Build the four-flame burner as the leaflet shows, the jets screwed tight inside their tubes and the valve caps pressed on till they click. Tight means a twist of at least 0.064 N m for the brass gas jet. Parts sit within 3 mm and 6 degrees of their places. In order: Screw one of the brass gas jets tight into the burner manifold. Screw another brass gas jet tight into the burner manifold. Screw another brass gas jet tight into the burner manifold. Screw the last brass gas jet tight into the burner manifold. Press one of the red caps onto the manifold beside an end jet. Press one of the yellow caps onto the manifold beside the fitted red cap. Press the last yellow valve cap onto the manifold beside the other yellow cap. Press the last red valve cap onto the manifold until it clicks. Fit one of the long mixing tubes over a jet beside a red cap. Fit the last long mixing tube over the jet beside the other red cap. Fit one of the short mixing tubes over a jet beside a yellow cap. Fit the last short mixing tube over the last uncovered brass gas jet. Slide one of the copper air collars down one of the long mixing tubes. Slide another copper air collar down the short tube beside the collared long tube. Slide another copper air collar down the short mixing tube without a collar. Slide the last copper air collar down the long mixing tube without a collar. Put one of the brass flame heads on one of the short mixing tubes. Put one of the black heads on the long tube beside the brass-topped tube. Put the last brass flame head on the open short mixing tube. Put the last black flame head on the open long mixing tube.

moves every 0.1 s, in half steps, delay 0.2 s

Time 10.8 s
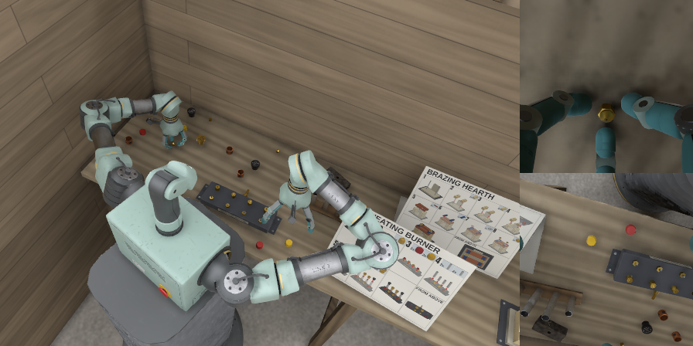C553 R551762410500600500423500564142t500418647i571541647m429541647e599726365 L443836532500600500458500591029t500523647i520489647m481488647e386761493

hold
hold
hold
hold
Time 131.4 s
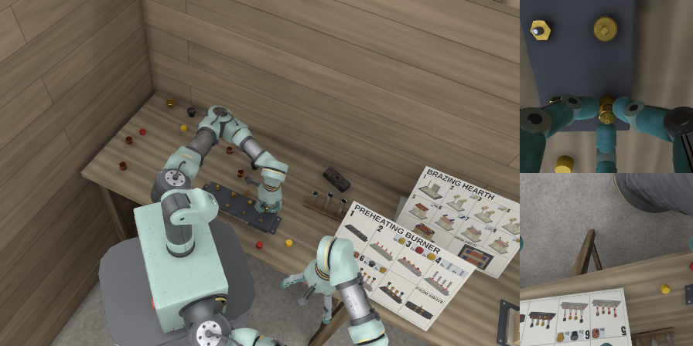C553 R565763350500600500465500594142t500418647i571541647m429541647e584726287 L540823450500600500489500599014t500515646i513493647m487492646e490763499

L498498499500496500500t500501500i496503500m501501500
L497498498500496500500t500496498i497502498m503502498
L498498499t500491496i491505494m509505494
Lt500489495i489506492m512507493
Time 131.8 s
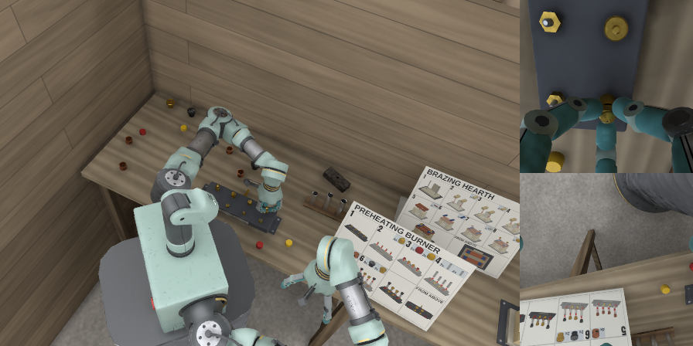C553 R565763350500600500465500594142t500418647i571541647m429541647e584726287 L540823450500600500483500598011t500515647i510494647m488493647e490764499

Lt500491496
Li489506494
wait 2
L498496499500542500500e506482501
L498496499500584500500
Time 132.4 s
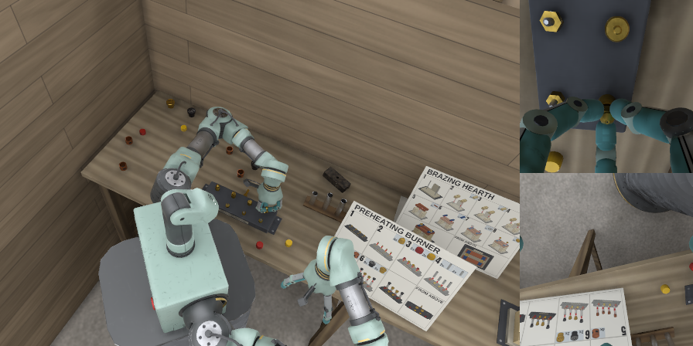C553 R565763350500600500465500594142t500418647i571541647m429541647e584726287 L540823450500600500481500598008t500512646i510494646m489493646e490764499

L498496499500620500500t500490495i489507493m512507493
L499498497500630500500i488507493
L499496497500632500500t500489495i487508492m514507492
L499496497500634500500t500488494i485509491m516508491
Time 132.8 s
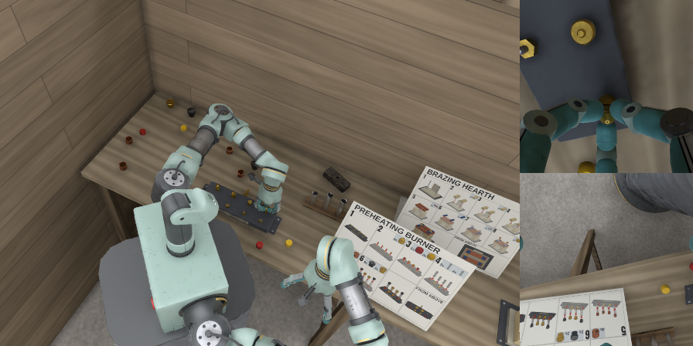C553 R565763350500600500465500594142t500418647i571541647m429541647e584726287 L540823451500600500527501596008t500512646i509494646m489494646e490760500

L499496497500634500500t500487494
L497496496500634500500
L497496496500632500500i485509490
L497496496500632500500
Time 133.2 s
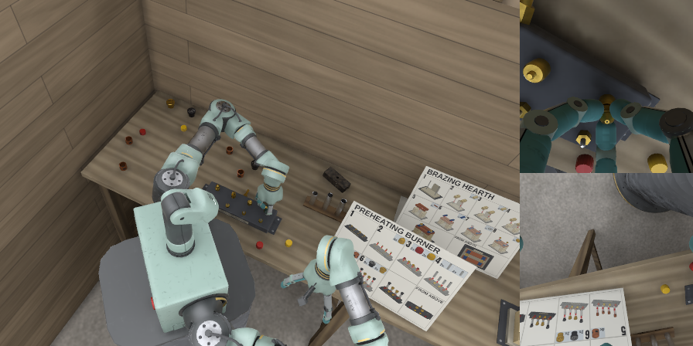C553 R565763350500600500465500594142t500418647i571541647m429541647e584726287 L540823451499600500581501558007t500512646i510494646m490494646e492755500

L497496496500632500500e509466500
L497496496498632499500
L497496496498632499500
L497496496500634500500
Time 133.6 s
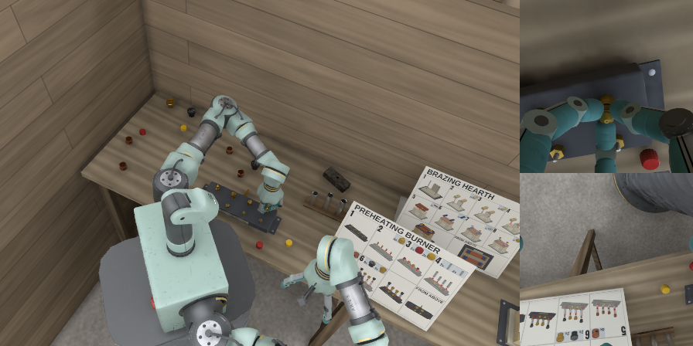C553 R565763350500600500465500594142t500418647i571541647m429541647e584726287 L541823451500600500597501476007t500512646i510494646m490493646e493751500

L497496498500634500500
L497496498500634500500
L497496498500632500500
L497496498500632500500
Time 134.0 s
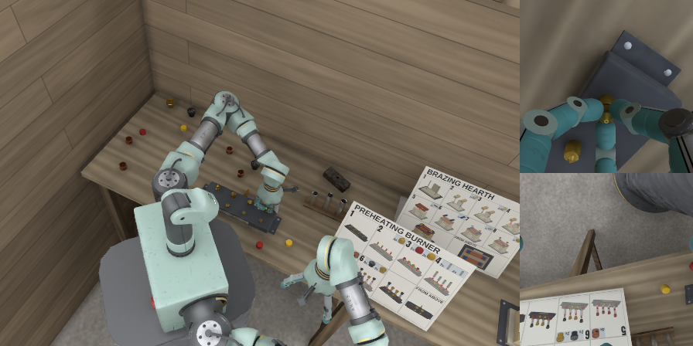C553 R565763350500600500465500594142t500418647i571541647m429541647e584726287 L541823451500600500561500421007t500512646i510494646m490493646e494745500

L497496498500632500500e513464493
L497496498500632500500
L497496498500632500500
L497496498500630500500
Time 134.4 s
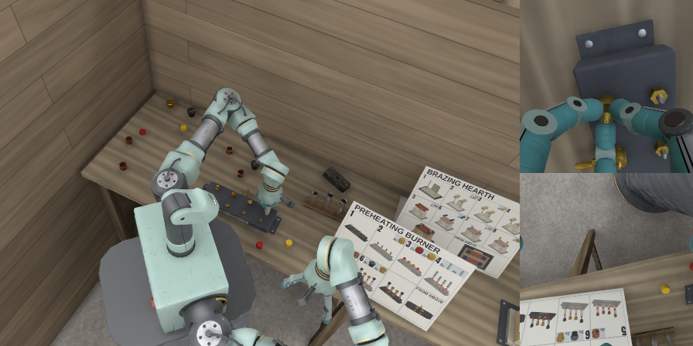C553 R565763350500600500465500594142t500418647i571541647m429541647e584726287 L541823450500600500479500402007t500512646i510494646m490493646e495741499

L497496498500610500500
L497496498500586500500
L497496498500568500500
L497496498500560500500
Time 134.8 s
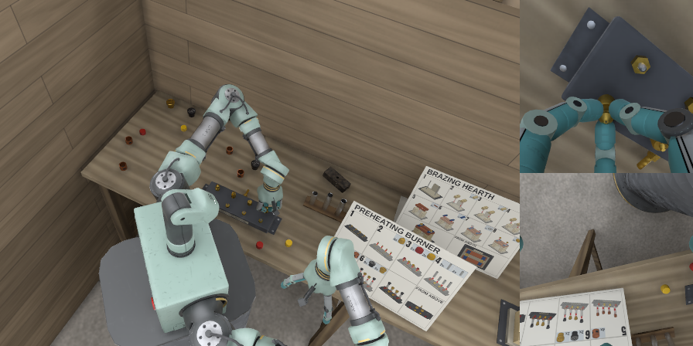C553 R565763350500600500465500594142t500418647i571541647m429541647e584726287 L541823450500600500421500439007t500511646i510494646m490493646e497736498

L497496498500558500500
L497496498500558500500
L497496498500558500500
L498496499500558500500m517507490
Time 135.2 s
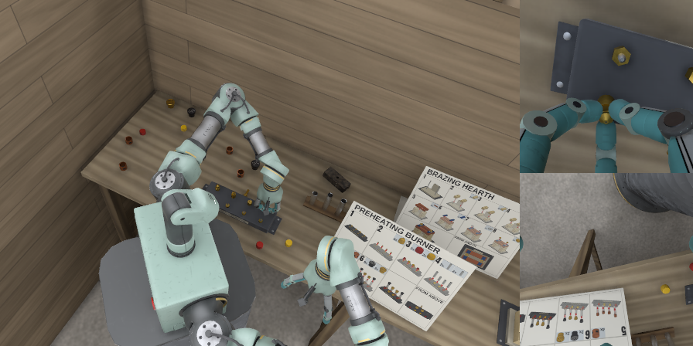C553 R565763350500600500465500594142t500418647i571541647m429541647e584726287 L541823450500600500404500470007t500511646i509493646m489494646e498733497

L498496499500558500500
L498496499500556500500
L498496499501540498500i488512491m518505490
hold
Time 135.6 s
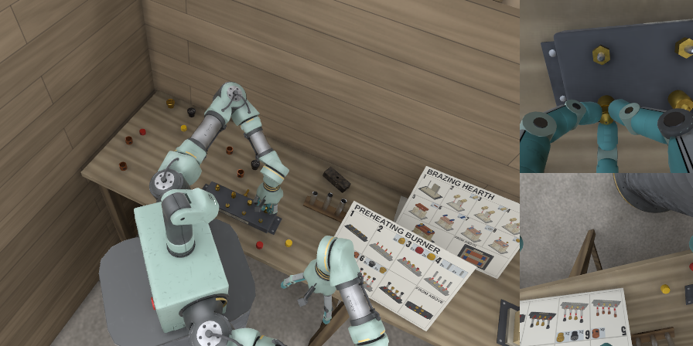C553 R565763350500600500465500594142t500418647i571541647m429541647e584726287 L540823450500600499400500504008t500511646i508492646m488495646e498732497

Lt500488493i489513491m519504490
L498496499500502500500
Li489514491m520503489
hold
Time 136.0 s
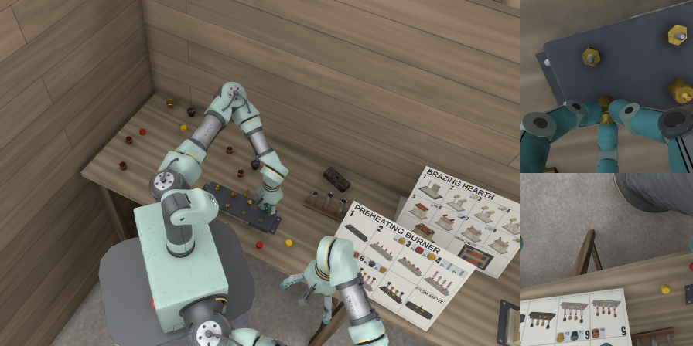C553 R565763350500600500465500594142t500418647i571541647m429541647e584726287 L540823450500600500401500517008t500511646i508492646m488494646e499731496

hold
L498496499t500494497i494507496m510502496
Lt500499500i499500500m500501500
L498494499t500501500i501499500m499500500
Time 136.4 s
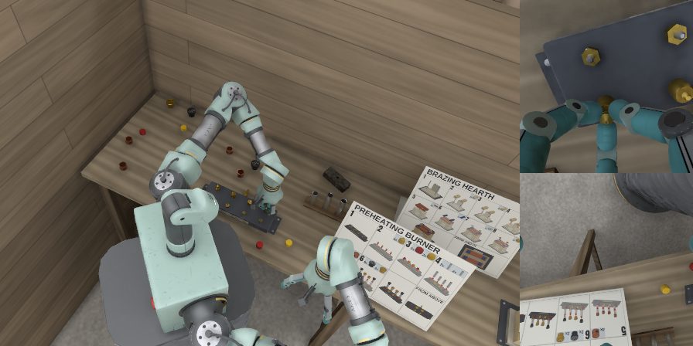C553 R565763350500600500465500594142t500418647i571541647m429541647e584726287 L540823450500600500401500517008t500511646i508492646m488494646e499731496

Lt500502500i502499500m498499500
Lt500503499i503499499m497498499
Lt500505500i506498500m496497500
Lt500505500i506499500m498497500
hold
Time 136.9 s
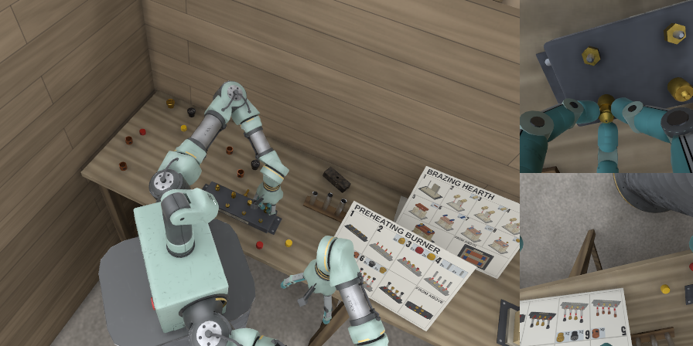C553 R565763350500600500465500594142t500418647i571541647m429541647e584726287 L540823450500600500402500517013t500514646i510490646m486493647e499730496

Li502501500
Li501501500
hold
hold
L498486499
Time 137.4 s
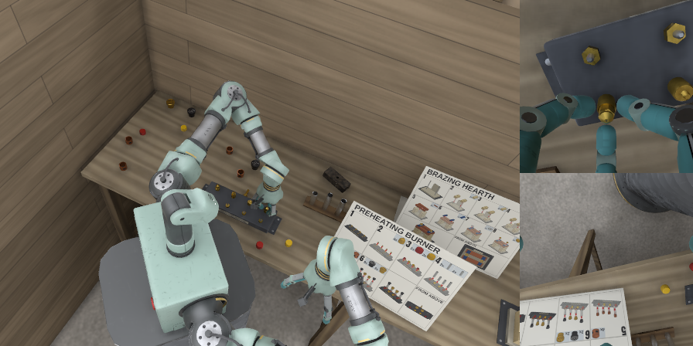C553 R565763350500600500465500594142t500418647i571541647m429541647e584726287 L540823450500600500402500517022t500519646i516490646m483490646e499730496

L498470499t500504500i504498500m497498500
L498450499
L498438499
L497440498
L497450498
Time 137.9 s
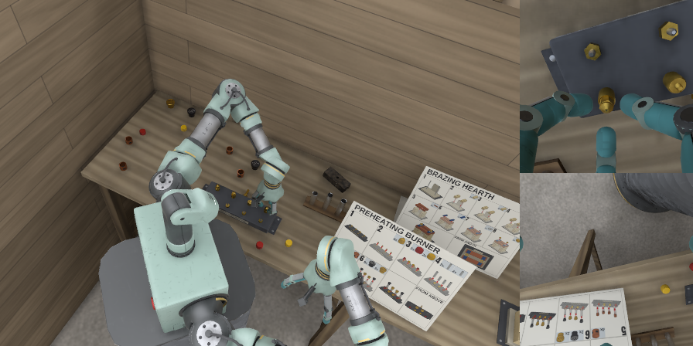C553 R565763350500600500465500594142t500418647i571541647m429541647e584726287 L541818450500600500402500517028t500522646i519489646m481489646e498728496

L498470499
L498484499
hold
hold
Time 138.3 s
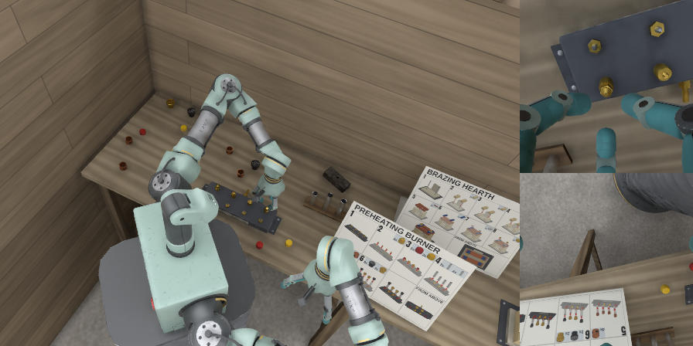C553 R565763350500600500465500594142t500418647i571541647m429541647e584726287 L540811450500600500402501517030t500523646i520488646m480488647e495723496

hold
B498502505
B493509518
B486519537
L491498504500500500500 B479528553
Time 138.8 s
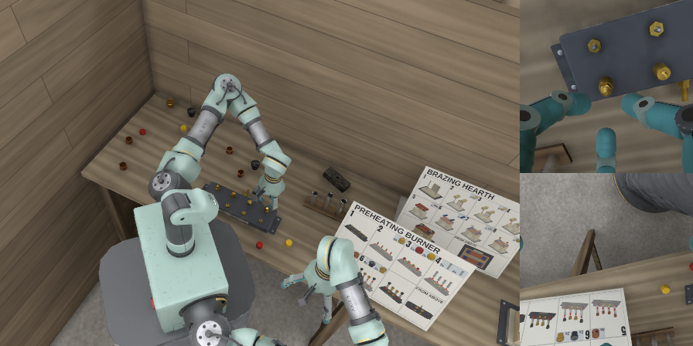C553 R565763351500600500465500594142t500418647i571541647m429541647e584726287 L540810451500600500401500517030t500523646i520488646m480488647e494723497

B475532563
B474533565
B477530558
B483523544
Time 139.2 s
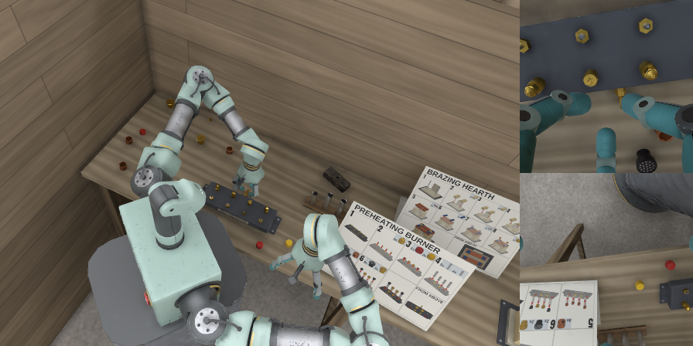C553 R555763369500600500453500588142t500418647i571541647m429541647e582726310 L517811465500600500400500504030t500523646i520488646m480488647e465723505

B490512525
hold
hold
hold
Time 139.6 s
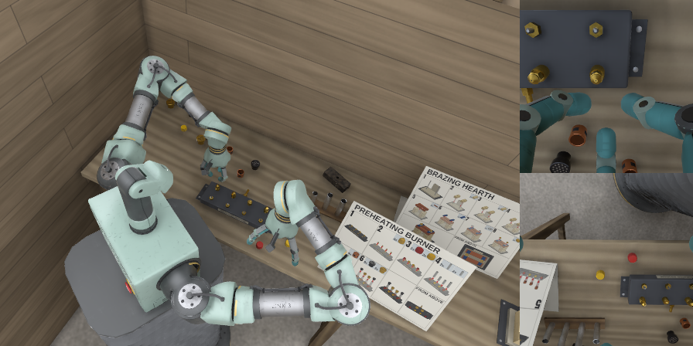C553 R541762387501600499442501582142t500418647i571541647m429541647e577726329 L492810477501600499400500491030t500523646i520488646m480488647e438723509

hold
hold
hold
hold
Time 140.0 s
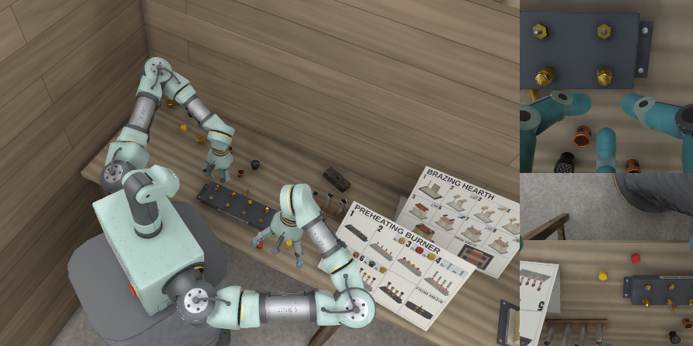C553 R544763386499600500442499582142t500418647i571541647m429541647e578726330 L494810476499600500400499491030t500523646i520488646m480488647e437723509

hold
hold
hold
hold
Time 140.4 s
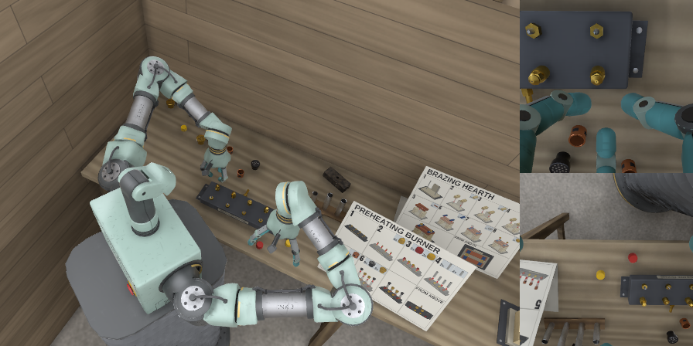C553 R542762387500600500442500581142t500418647i571541647m429541647e577726330 L492810477500600500400500491030t500523646i520488646m480488647e437723509

hold
L496498507500488500500
L496498516501474499500
L495500528501452499500
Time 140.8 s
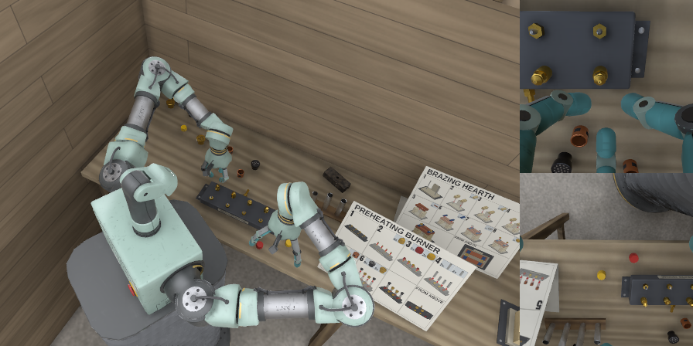C553 R543763386500600500442500581142t500418647i571541647m429541647e577726330 L493810476500600500400500491030t500523646i520488646m480488647e437723509

L490500538501436499500
L489502545501422499500
L488502550501416499500
L488502552503414497500
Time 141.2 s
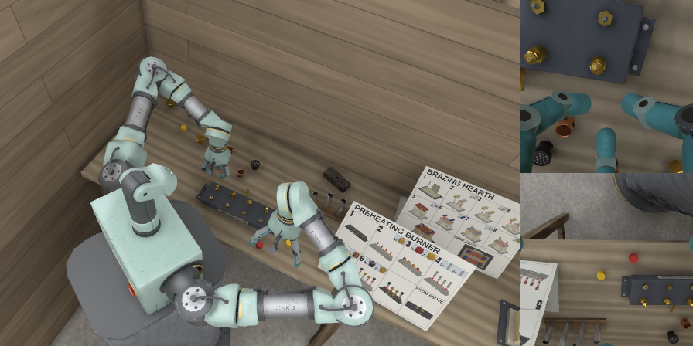C553 R543763386500600500442500581142t500418647i571541647m429541647e577726330 L492811481500600500405500469030t500523646i520488646m480488647e434724510

L488500552503414497500
L488500552503412497500
L489500551503412497500
L488502550503412497500
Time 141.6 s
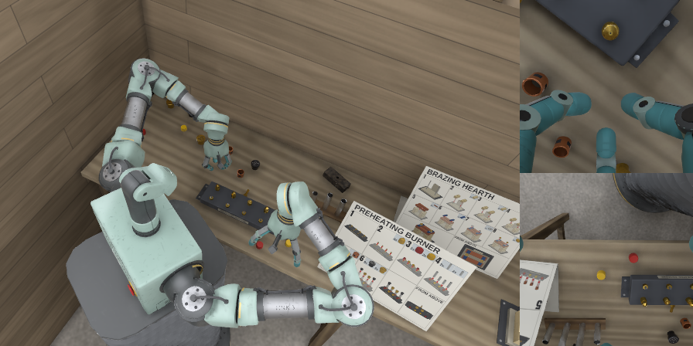C553 R543763386500600500442500581142t500418647i571541647m429541647e577726330 L490811489501600502431502428030t500523646i520488646m480488647e428728511

L488502552503414497500
L488502552501414496500
L488500552501414496500e483508500
L489500551501414496500e482512502
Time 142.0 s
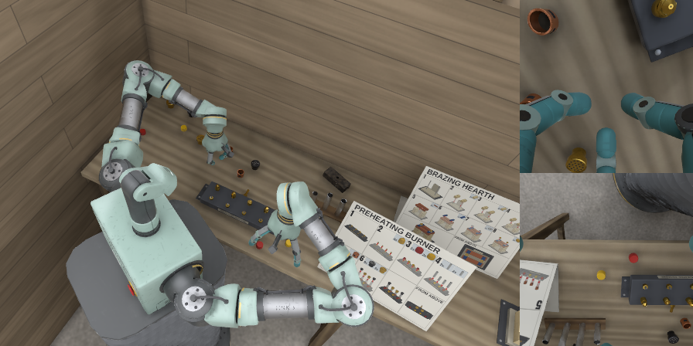C553 R543763386500600500442500581142t500418647i571541647m429541647e577726330 L489812497501600503469503405030t500523646i520488646m480488647e423731511

L489500551503414494500e486508500
L489502551503412494500
L489502551501412493500
L489502551500412494500
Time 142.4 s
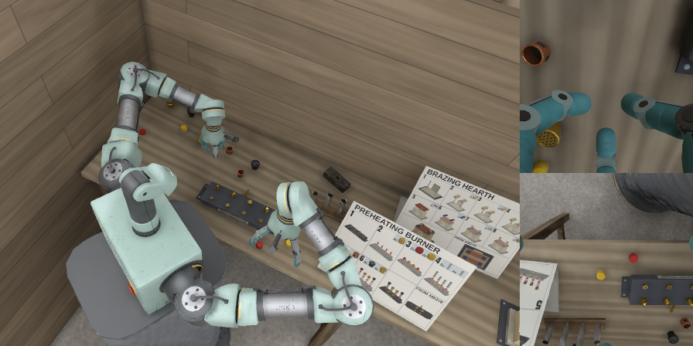C553 R543762386500600500442500581142t500418647i571541647m429541647e577726330 L487813508502600504525504403030t500523646i520488646m480488647e419733512

L489502551500414494500
L488502550500414494500
L488502550501414493500
L486502551501414493500
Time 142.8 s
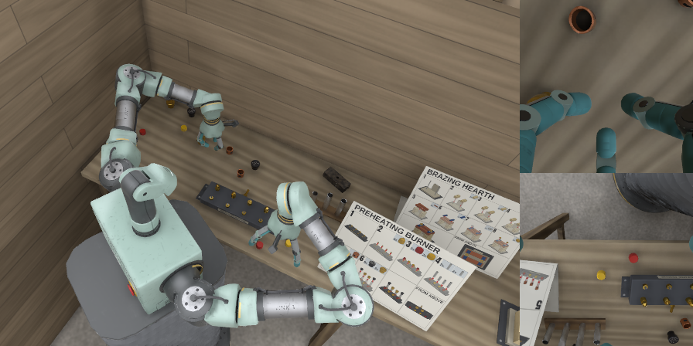C553 R543763386500600500442500581142t500418647i571541647m429541647e577726330 L485814517502600506569502428030t500523646i520488646m480488647e416735512

L489502551501414493500
L489502551500414492500
L489502551500412492500
L489502551500412492500
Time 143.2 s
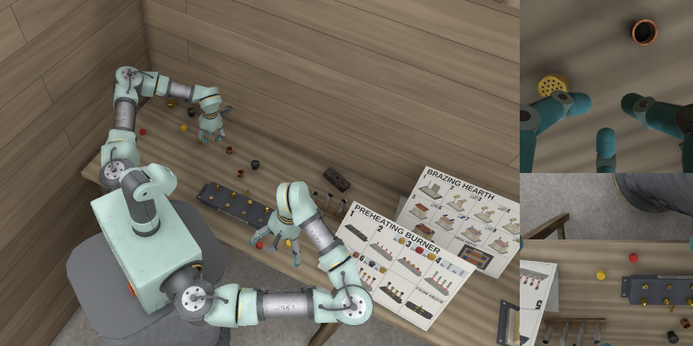C553 R543763386500600500442500581142t500418647i571541647m429541647e577726330 L483814526503600507595499470030t500523646i520488646m480488647e414738512

L489504551500412492500
L489504551500414492500
L489504551500414492500e510506501
L489504551500414492500
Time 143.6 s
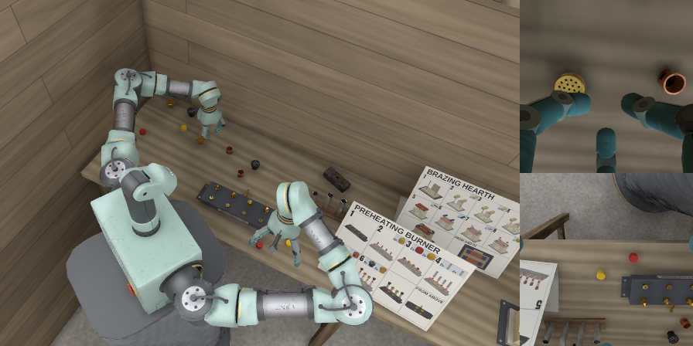C553 R543763387500600500442500581142t500418647i571541647m429541647e577726330 L482815534504600508599495514030t500523646i520488646m480488647e413740512

L491504550500414492500
L488504550500414489500
L488506550500414489500
L488506550500414489500
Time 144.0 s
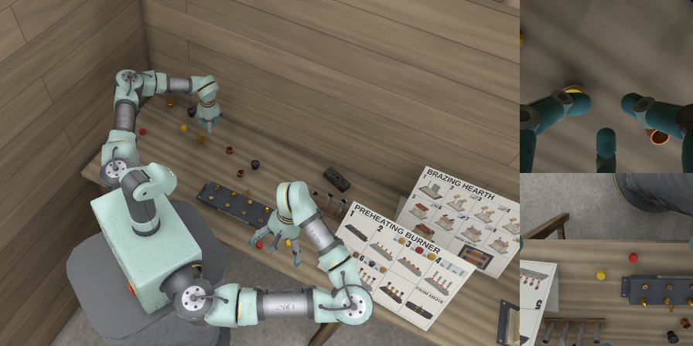C553 R542763387500600500442500581142t500418647i571541647m429541647e577726330 L480817544504599510575491565030t500523646i520488646m480488647e414741512

L491506550498414490500
L491508550498414490500
L491510550498414487500
L489512548498414487500
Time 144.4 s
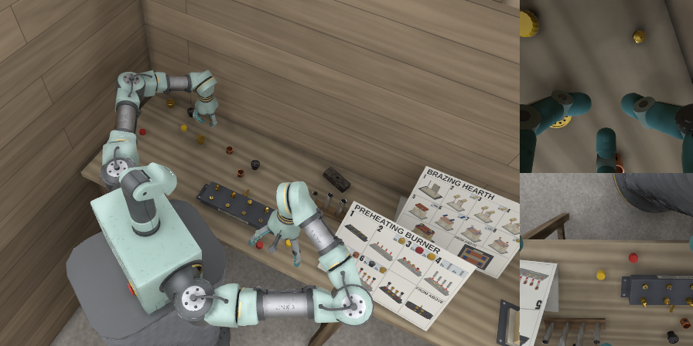C553 R542763387500600500442500581142t500418647i571541647m429541647e577726330 L478818553505599511534488593030t500523646i520488646m480488647e415744512

L488512547498414487500
L490516544498416487500
L492518540500422489500
L495520528498436490500
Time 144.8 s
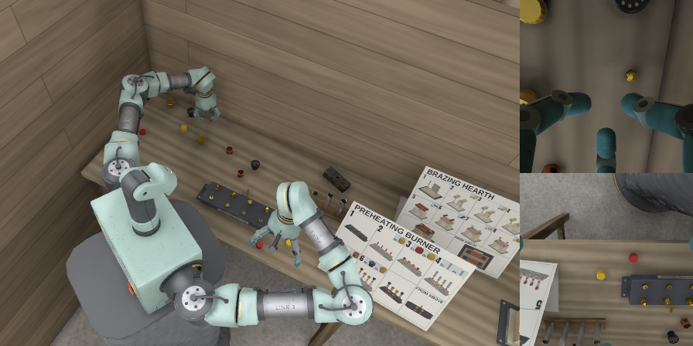C553 R543763387500600500442500581142t500418647i571541647m429541647e577726330 L477820560506599512490488599030t500523646i520488646m480488647e418747512

L496516516499452493500
L497510506499472496500
hold
hold
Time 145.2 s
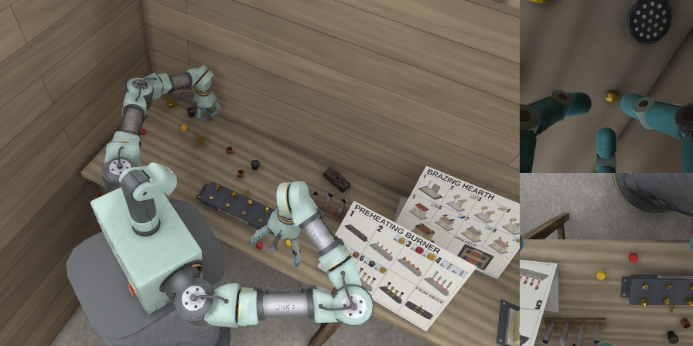C553 R543763387500600500442500581142t500418647i571541647m429541647e577726330 L475825568506599514446492584030t500523646i520488646m480488647e421750512

hold
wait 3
L500494494
hold
hold
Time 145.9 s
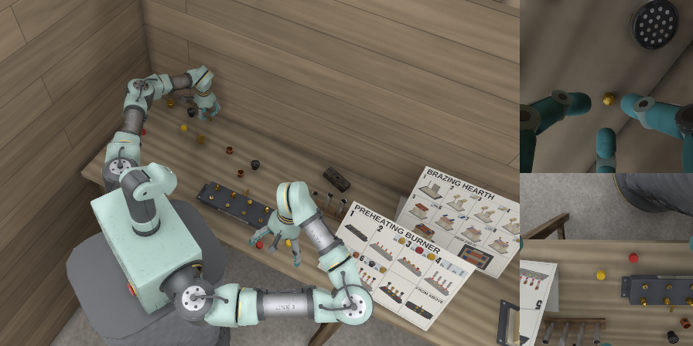C553 R543763387500600500442500581142t500418647i571541647m429541647e577726330 L475825568507599514442493581030t500523646i520488646m480488647e421751512

hold
hold
L506506503500496500500t500499500i498501500m502501500
L514516508501492499500t500496499i494503498m506504498
L520534514500488497500t500499500i499501500m501501500
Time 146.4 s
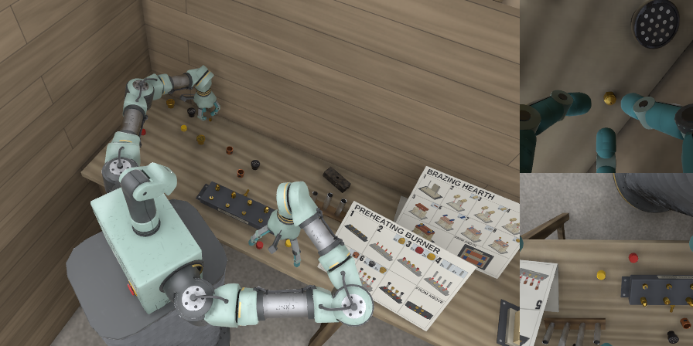C553 R543763387500600500442500581142t500418647i571541647m429541647e577726330 L475825568507599514442493581030t500523646i520488646m480488647e421750512

L520542514500486497500t500496499i496503498m505503498
L513546510t500500501i500500501m501500500
L506538503500494500500t500497499i496502498m505503498
L499524499t500501501i502499502m497498502
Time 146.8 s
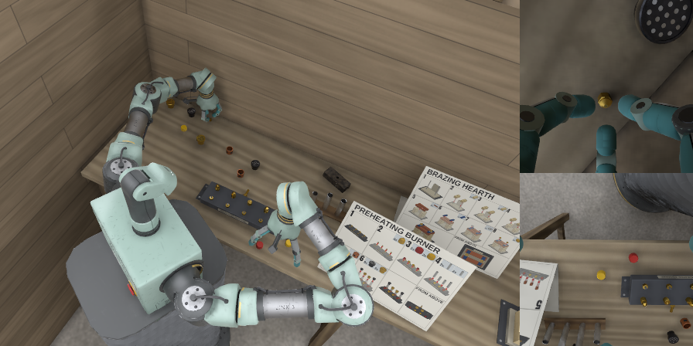C553 R543763387500600500442500581142t500418647i571541647m429541647e577726330 L479831570507599514436494577021t500520646i516491645m485491645e427754512

Li502499501
hold
Lt500496500i498501500m503502500
Lt500495500i497502501m505503500
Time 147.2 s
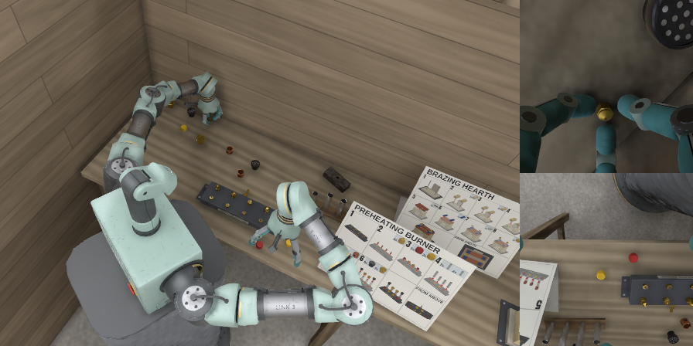C553 R543763387500600500442500581142t500418647i571541647m429541647e577726330 L479836571506599514435494576022t500520646i516491646m484491646e430757512

Lt500495500
Lt500495500i496502500m505503500
Lt500495500i495502500m505503500
Lt500495500i495502500m505503500
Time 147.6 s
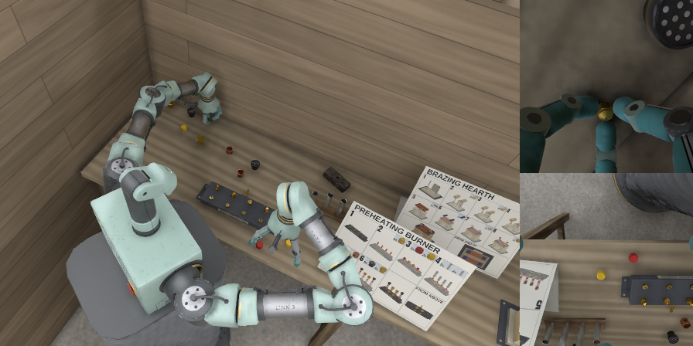C553 R543763386500600500442500581142t500418647i571541647m429541647e577726330 L479835571506599514435494576014t500515647i514492647m487492647e430757512

Lt500499499i499501499m502501498
Lt500496498i495503497m506504496
Lt500493496i491505494m510506493
Lt500491495i489506493m512507493
Li489506494m511506494
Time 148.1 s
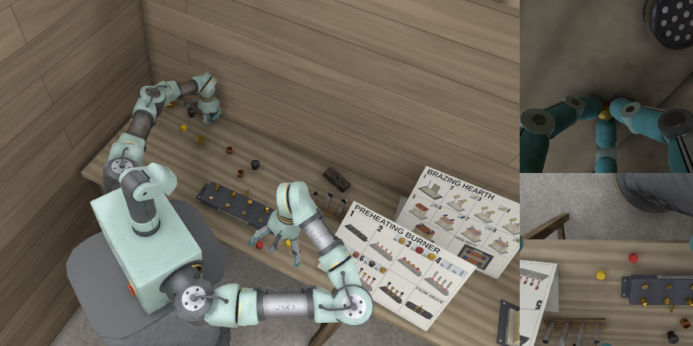C553 R543763387500600500442500581142t500418647i571541647m429541647e577726330 L479836571506599514435494576009t500512647i512493647m490494647e430757512

Lt500492496
Li490506495
hold
hold
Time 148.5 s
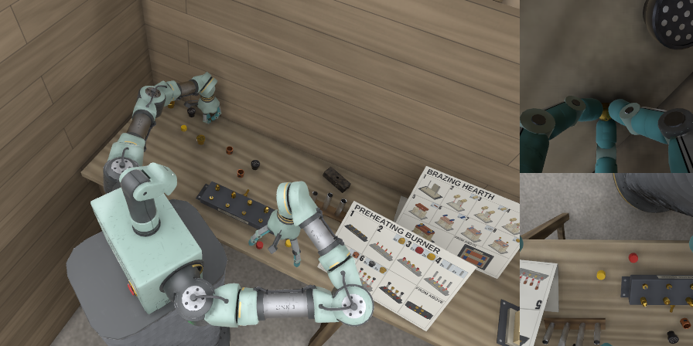C553 R543763387500600500442500581142t500418647i571541647m429541647e577726330 L479836571506599514435494576007t500511646i511494646m490494646e430757512

L500478494
L503462491
L511450472
L519450446500502500500e476464504
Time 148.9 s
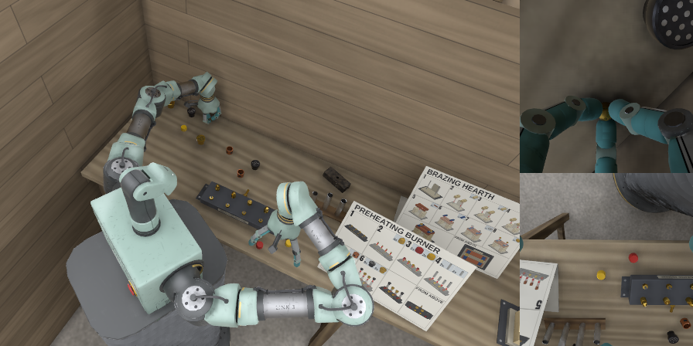C553 R543763387500600500442500581142t500418647i571541647m429541647e577726330 L479836571506599514435494576007t500511646i511494646m490494646e430757512

L532454413
L541458392500502500500
L547464378500502500500
L550468375
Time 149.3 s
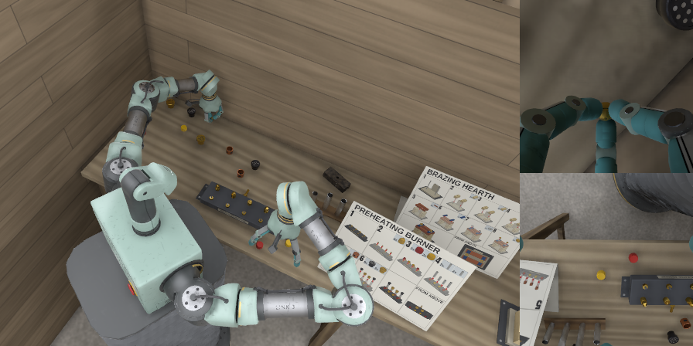C553 R543763387500600500442500581142t500418647i571541647m429541647e577726330 L482828564507599514436493576007t500511646i511494646m490494646e425751512

L548472374500504500500
L550472372
L550474372
L551476371497502500500e540486502
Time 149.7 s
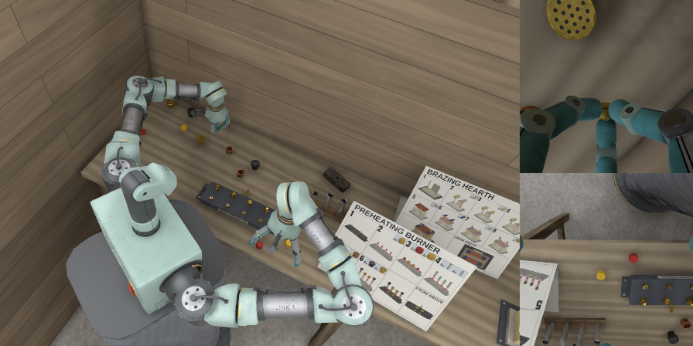C553 R543763386500600500442500581142t500418647i571541647m429541647e577726330 L490823544507599515436493577007t500511646i511494646m490494646e421748512

L550478372497504500500
L550480372
L550480372500504500500
L551482371
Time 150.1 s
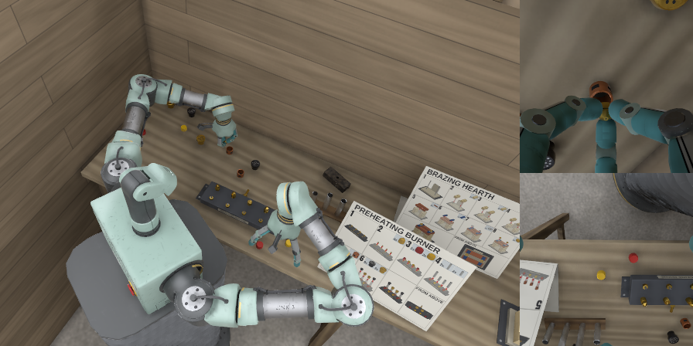C553 R543763386500600500442500581142t500418647i571541647m429541647e577726330 L499819523507599514438493578007t500511646i511494646m490494646e425745513

L550484372500502500500
L550486372500502500500
L550486372500504500500
L551488371e602498476
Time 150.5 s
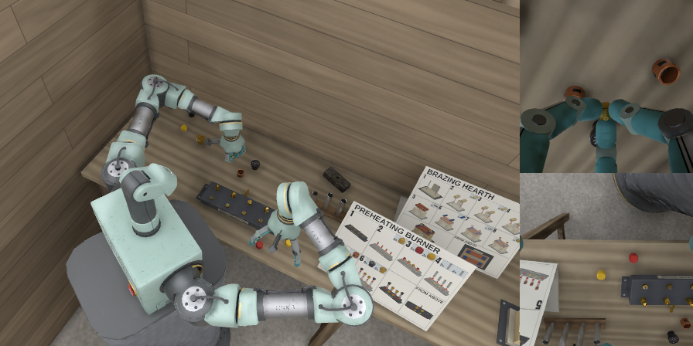C553 R543763386500600500442500581142t500418647i571541647m429541647e577726330 L506816505507599514439493579007t500511646i511494646m490494646e436744512

L550490372e604500471
L550492372497502500500e610502462
L547498378497504500500e607506457
L544502386
